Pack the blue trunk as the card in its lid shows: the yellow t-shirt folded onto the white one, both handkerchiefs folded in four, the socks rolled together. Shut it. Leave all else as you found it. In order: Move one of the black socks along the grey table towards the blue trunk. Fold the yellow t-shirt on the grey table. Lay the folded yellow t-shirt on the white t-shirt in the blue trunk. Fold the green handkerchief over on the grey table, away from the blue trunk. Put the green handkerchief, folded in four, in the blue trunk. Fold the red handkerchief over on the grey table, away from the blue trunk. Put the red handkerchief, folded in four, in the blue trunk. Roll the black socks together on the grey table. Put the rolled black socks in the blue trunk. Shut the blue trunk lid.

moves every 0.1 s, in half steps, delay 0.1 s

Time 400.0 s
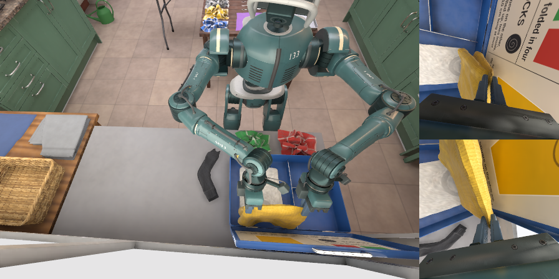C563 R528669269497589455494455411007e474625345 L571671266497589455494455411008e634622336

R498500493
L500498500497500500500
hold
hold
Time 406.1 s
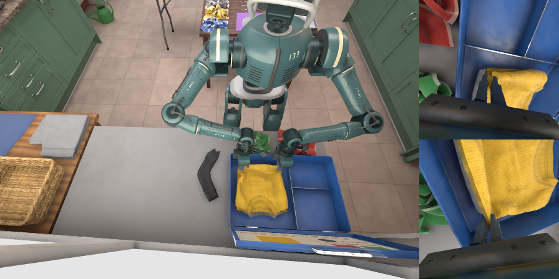C563 R531722325499597474494474404007e460650355 L574723322498597474494474404008e650666349

R500514503 L500514503
hold
L500500500501500498500
hold
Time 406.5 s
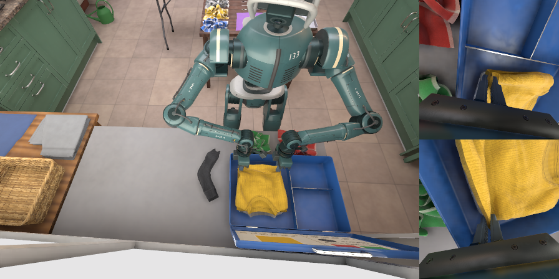C563 R531725325499597476494476403007e461652355 L574726323498597475494475403008e650667350

hold
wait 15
R499500502 L500500500502500501500
R499498502503500500507 L500498500503500500506
L500498500503500500500
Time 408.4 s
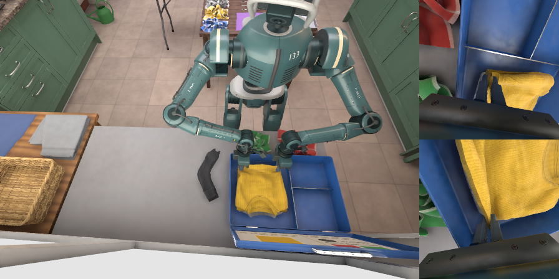C563 R531725326499597476494476403007e461652355 L574726323498597476494476403008e650667350

R500498500503500500509 L498498499503500500508
R500498500503500500500 L500498500504500501500
R500496500504500501507 L500498500504500501507
R500496500504500501500 L500498500503500500500
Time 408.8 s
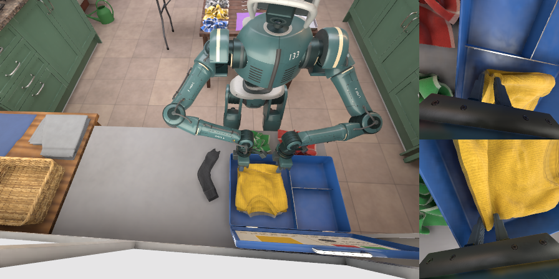C563 R531724326499598478494478403021e461651355 L574726323498598479494479403022e649667350

R502496501504500498500 L500498500504500498500
R500492503504500498500 L499490502506500499500
R500486503504500501500e501486496 L500484503
R500480503504500501500e501484496 L501482506504500501500
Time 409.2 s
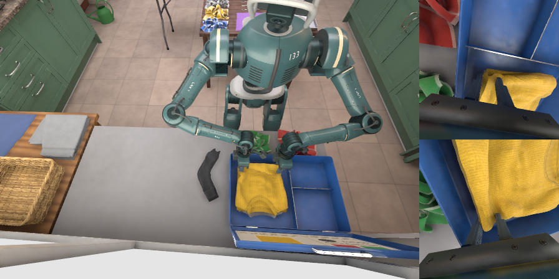C563 R531723326499598481494481402028e461651355 L574725323499598482494482402029e649666349

R502480504506500499500e497484498 L502482504506500499500
R499482504 L500480503506500499500
R498478503506500499500 L500478503506500499500
R485462503508500499500 L512462504508500499500
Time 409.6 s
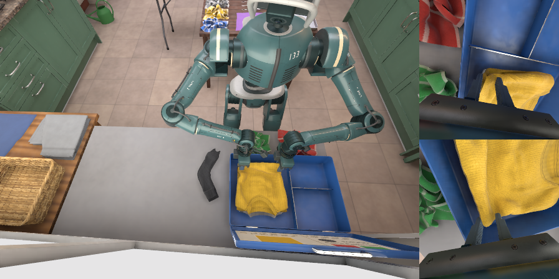C563 R531719327499599484494484401028e460648354 L574721324499599485494485401029e649664348

R470446502511500499500 L524446501510500500500
R463438502513500500500 L530436498511500499500
R462438503513500500500 L530438501513500500500
R464436505513500500500 L531436499513500500500
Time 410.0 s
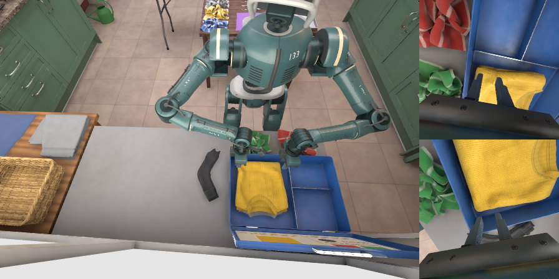C563 R526709328500600492494492401028e456642356 L578711324499600492494492401029e652660348

R466440504513500500500 L528440499513500500500
R479462501 L518462499508500499500
hold
hold
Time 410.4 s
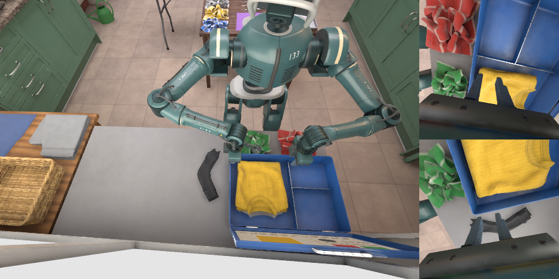C563 R519698328500600499494499400028e451637359 L584699324499600500494500400029e656654348

R500500500
hold
hold
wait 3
R501512463500500500504 L495512464500500500504
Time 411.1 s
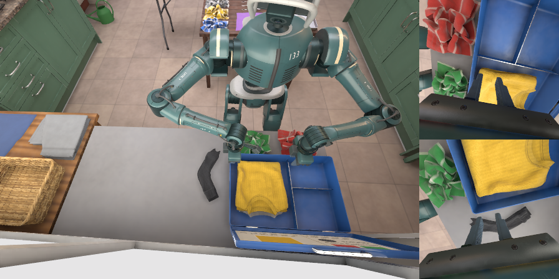C563 R519698328500600499494499400028e451637359 L584700324500600500494500400029e655654348

R501524427500500500509 L494522427500500500508e475494483
R503530408 L494526407
R502530410500500500504e546506467 L496524408498500499504
R503526411500502500500 L494524409
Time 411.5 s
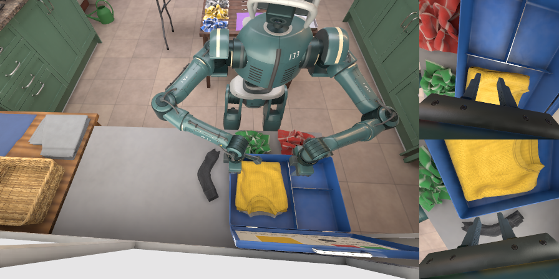C563 R520702316500600500494500400037e456639356 L583703312500600501494501400037e651654345

R503526408500502500504 L494524407497500500505
R503528408 L494524407
R502526416 L495522415
R501516447 L497514445
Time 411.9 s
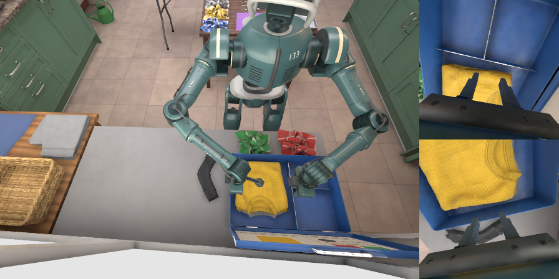C563 R520708295500600501493501400045e470642348 L582710291500600501494501400046e638653339

R500506480
hold
hold
hold
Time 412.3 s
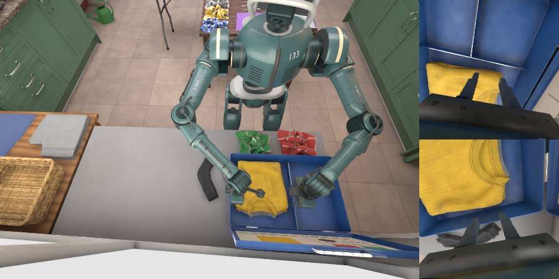C563 R521709291500600500493500400045e472643347 L582711287500600500494500400046e636653339

R498506499 L501506498
R498510499 L501510498
R501512498 L501512498
R501512498 L500512497
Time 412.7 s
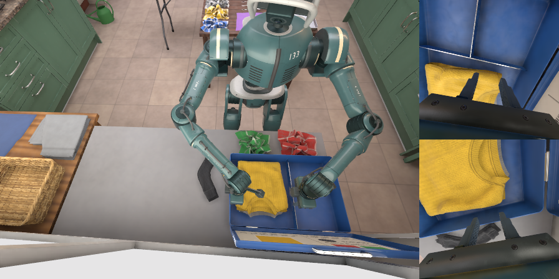C563 R520710290500600500493500400045e472643347 L582712286500600500494500400046e636654339

R500512500 L501512498
R498512499 L501512498
R498512499 L504512498
R498512499 L502512497
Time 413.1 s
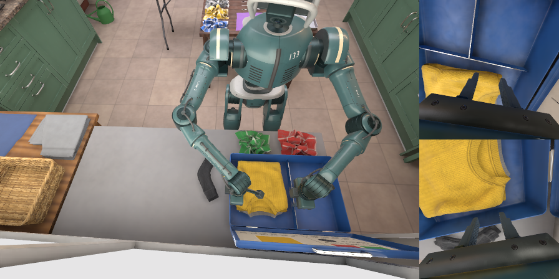C563 R520713290500600500493500400045e473645347 L582715286500600500494500400046e635655339

R500512497499498502500 L502510497
R500512497 L501510498
R500512500 L501512498
R500512500 L501512498
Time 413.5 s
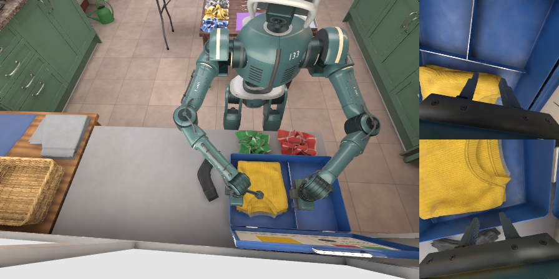C563 R520715290500600500494500400045e474646347 L582716286500600500494500400046e635655339

R500512497 L501512498
R500512497 L502512497
R500510500 L502512497
R500510500 L501510498
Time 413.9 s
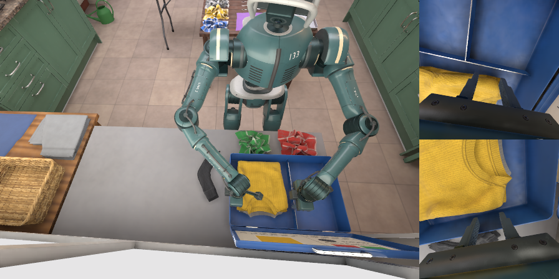C563 R520718289500600500494500400045e474647347 L583719285500600500494500400046e635657340

R498512499 L500512500
R501512498 L500512500
R500512500 L500512500
R500512500 L500510500
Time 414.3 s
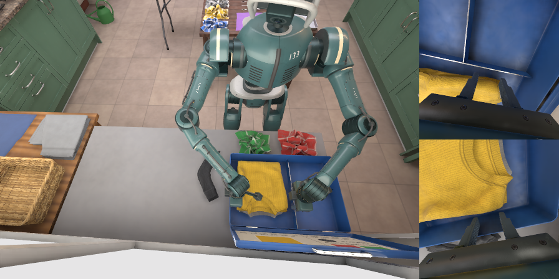C563 R520720289500600500494500400045e475648347 L583722285500600500494500400046e634657340

R500512500 L500512500
R500512500 L500512500
R500512500 L500512500
R500512500 L500512500
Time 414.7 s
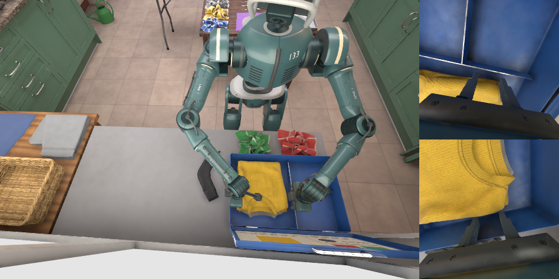C563 R520723289500600500494500400045e475650347 L583724285500600500494500400046e634659340

R500512500 L500512500
R500512500 L500512500
R500512500 L500512500
R500512500 L500512500
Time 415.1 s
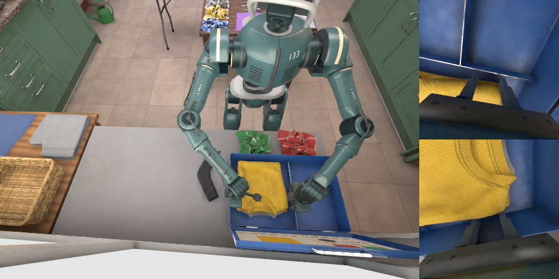C563 R520725289500600500494500400045e476651347 L583727285500600500494500400046e633659340

R500512500 L501512498
R500512500e504498498 L501512498
R500512500 L500512500
R500510500 L500512500
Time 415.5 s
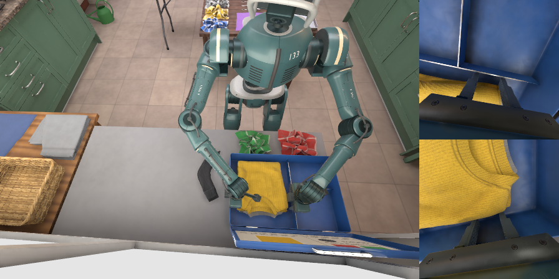C563 R520728289500600500494500400045e477652347 L583729285500600500494500400046e632661341

R502510501 L498510499
R506506499 L494506501
R508502499 L489502501
R511500499 L489500501
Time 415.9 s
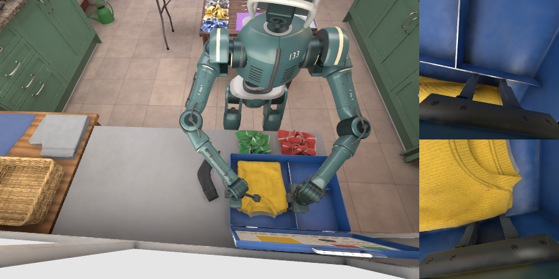C563 R521730289500600500494500400045e478653347 L582731285500600500494500400046e631661341

R511500499 L487500500
R511500499 L490500500
R510500500 L487500500
R510500500 L487500500
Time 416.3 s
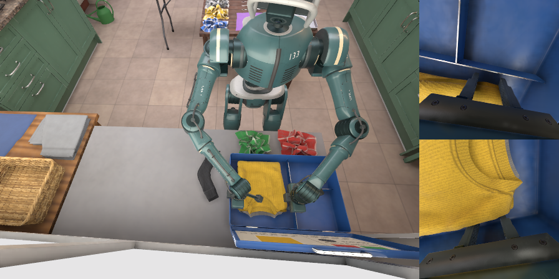C563 R523730289500600500494500400045e479653346 L580731285500600500494500400046e630661340

R510500497 L488500499
R509500492 L492500494
R509500492 L492500491
R509500492 L489500491497500500497
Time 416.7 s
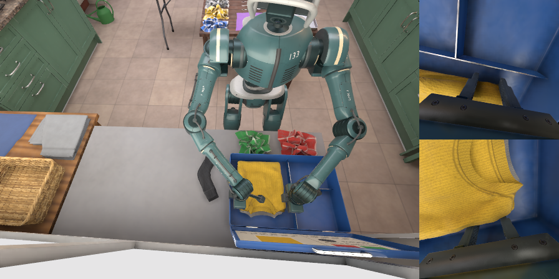C563 R525730288500600500494500400045e481653346 L578731285500600500494500400046e627661340

R506500492 L491498493497500500509
R507500491 L492500491500500500510
R507500491 L492500491
R507500491 L491500493500500500490
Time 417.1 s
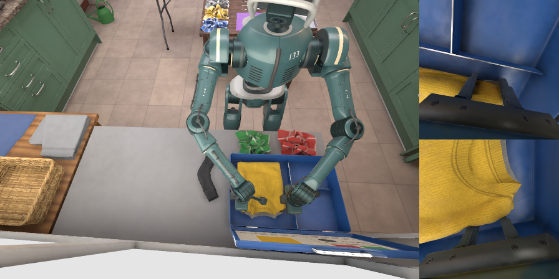C563 R527730286500600500494500400045e485653345 L576731283500600500494500400055e623661339

L494500495500500500490
hold
hold
hold
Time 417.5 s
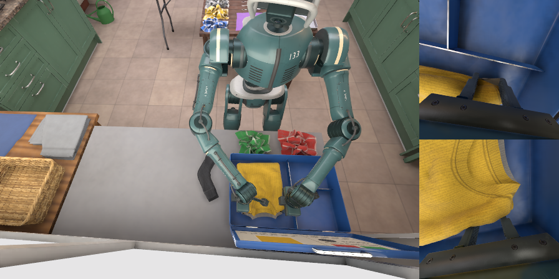C563 R528730285500600500494500400045e486653345 L575731282500600500493500400045e622661339

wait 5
R500500497 L500500497
R501502493 L499500494
R502502491 L499498492
R501500493 L499500492
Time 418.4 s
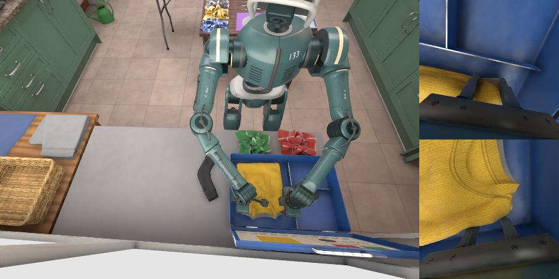C563 R527730284500600500494500400045e487654344 L575731282500600500494500400045e621660339

R501500493 L499500492
R501500493 L501500493
hold
hold
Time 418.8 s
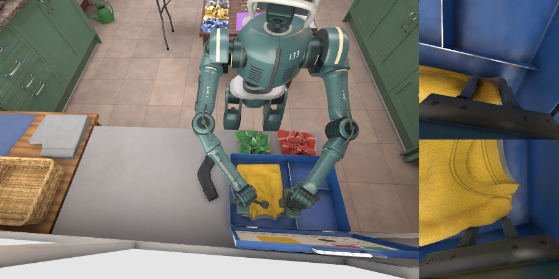C563 R528730283500600500494500400045e489654344 L575731280500600500493500400045e619660339

hold
R494500501 L506500499
R487500500 L513500500
R484498501 L516500499
R484498501 L516498499
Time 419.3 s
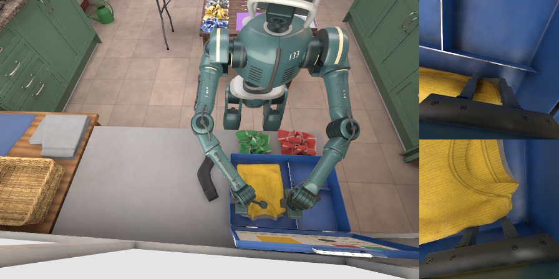C563 R526730283500600500494500400045e488654344 L576731280500600500493500400045e620660339

R484498501 L517498498
R484500501 L517498498
R484498501 L516500499
R486494502 L516494499
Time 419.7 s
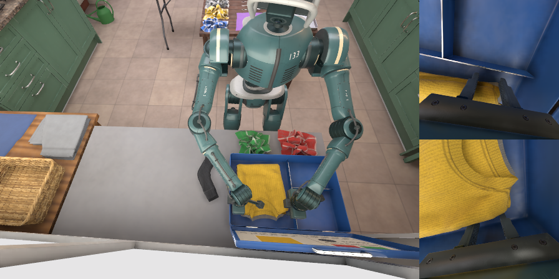C563 R523729283500600500494500400045e485654345 L580731280500600500493500400045e623660339

R489468501 L512470501
R496440502 L506440502
R499424502e479460494 L505424504
R500426503e480456497 L504424505
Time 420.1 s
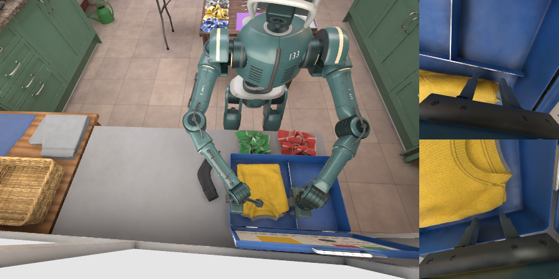C563 R521719284500600499494499400045e480648345 L582720280500600500494500400045e629656338

R499426502 L505426504
R495428506 L507428508
R482444529501500498500 L519446528
R468464554 L533466551
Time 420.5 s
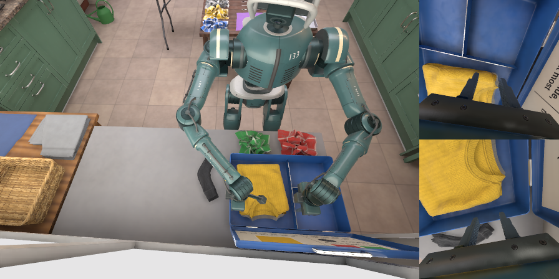C563 R519705286500600500494500400045e474641346 L584706282500600499494499400045e635650338

R460476568 L544478564
R460476568 L542478566
R457476568e428478543 L542480566
R457476568 L542478566
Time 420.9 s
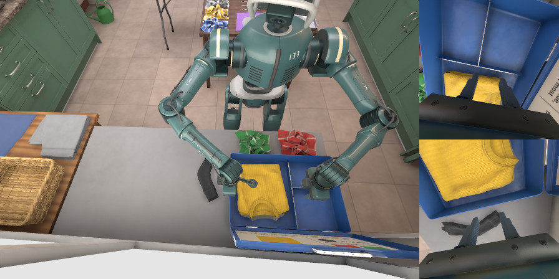C563 R512700299500600499494499400045e462639352 L592702293500600499494499400045e647650342

R459478569 L544478564
R462480565 L539480561
R476486540 L525488540
R491494515
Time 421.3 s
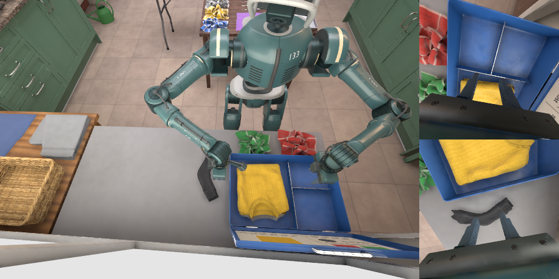C563 R503695313500600499494499400045e447635363 L601697307500600499494499400045e662649351

hold
hold
R515492517500510497500 L481490511501516498497
R529484535498518496496 L464480520500530497496
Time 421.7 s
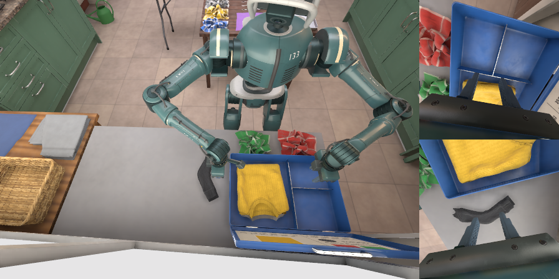C563 R503695313500600500493500400045e447635363 L600697307500600499493499400045e662649351

R534480544498520493500 L453474524497536498500
R534482544498520493494 L452474526497538498500
R534482544498520493500 L453474524500538497500
R535480543498520493500 L455476526500538497496
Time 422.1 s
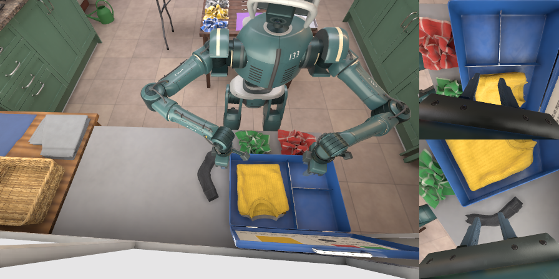C563 R511691323505600497477499403039e445635365 L590691313502600498464499407041e656647346

R532480543498520493500 L453476524497536498500
R534480544498520493497 L455476526497536498500
R534480544498520493500e499488502 L453474524500538497500e470472479
R535480543498520493500 L453474524500538497497e470462479
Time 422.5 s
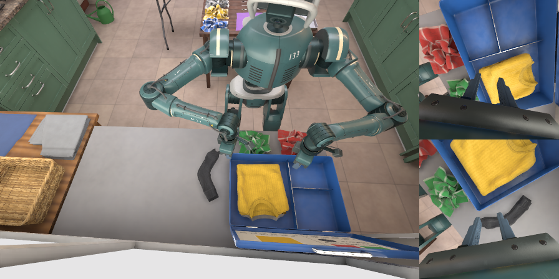C563 R518687333509599494463498407036e444633366 L580686318503600496440498420037e650644342

R535482543498520493500 L453474524498536499500e469462481
R534480544498520493496 L455476526498536499500e465468483
R534480544498520493500 L455476526498536496500e462474483
R534480544498520493500 L453476524498538496496e459476484
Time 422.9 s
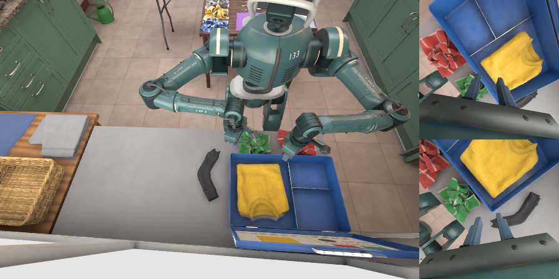C563 R524683341512599491451498413032e445632365 L571681322503600494423498436034e645638339

R535482543498520493500 L452476526498538499500e463468486
R535480543498520493496 L453474524498536499500e463460489
R534480544498520493500 L455472526498536499500e455464490
R534480544498520493500 L453476524498536496496e459474491
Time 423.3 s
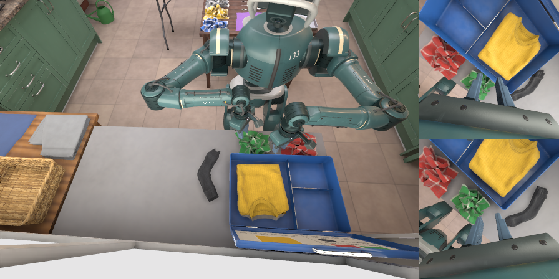C563 R531679350515598487439499421028e448630362 L561675327503600492409499459030e636631336

R534480544498520493500 L453476524498536496500
R532480540498520493500 L457476522498534499500
R520490526 L473484515500522500500
R508496509501504498497
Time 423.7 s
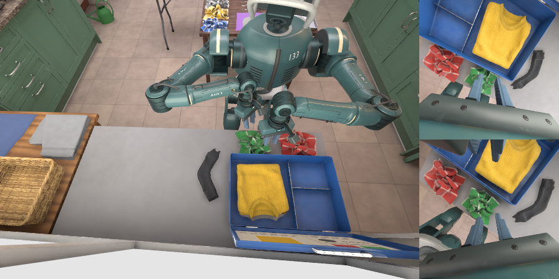C563 R538675358517597483428500430028e454627357 L552670333502599490401501483026e627627334

R500500500501500498497 L498500499
R500500500
R500500500500500500500
hold
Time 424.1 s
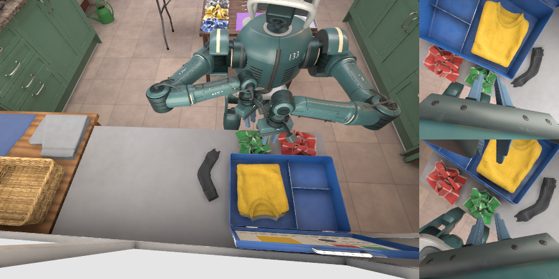C563 R538675359517597483428501431025e454626357 L552670333502599490401501484026e625626334

hold
R500504500 L500504500
R500512500e500508500 L500514500e500514500
R500526500e500524500 L500526500e500528500
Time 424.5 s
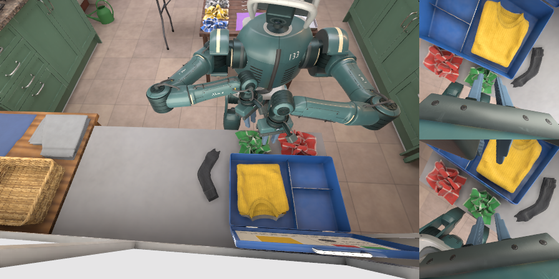C563 R538676359517597483428500431025e455627356 L552671333502599490401501484026e625627334

R500540500e500538500 L500540500e500540500
R500550500e500548500 L500548500e500546500
R500556500e500552500 L500556500e500550500
R500552500e500552500 L500554500e500550500
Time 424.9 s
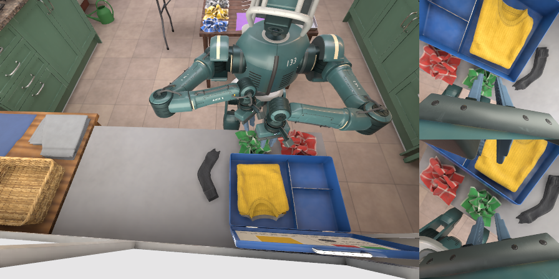C563 R538685359517597483428500431025e455634356 L552680333502599490401501484026e625634334

R500550500e500548500 L500550500e500550500
R500548500e500548500 L500548500e500548500
R500546500e500546500 L500544500e500546500
R500544500e500546500 L500544500e500544500
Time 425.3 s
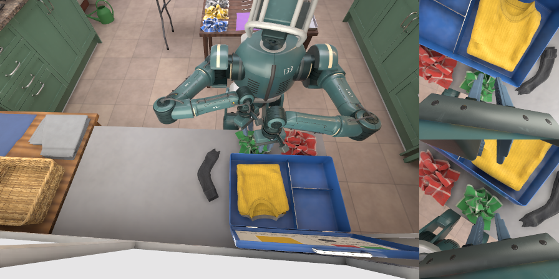C563 R538697359517597483428500431025e455647356 L552692333502599490401501484026e625647334

R500544500e500546500 L500544500e500546500
R500546500e500546500 L500546500e500546500
R500546500e500546500 L500546500e500546500
R500544500e500544500 L500542500e500544500
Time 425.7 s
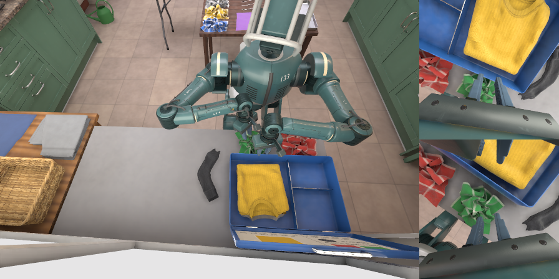C563 R538705359517597483428500431025e455654356 L552700333502599490401501484026e625654334

R500534500e500538500 L500534500e500540500
R500522500e500526500 L500522500e500528500
R500508500
hold
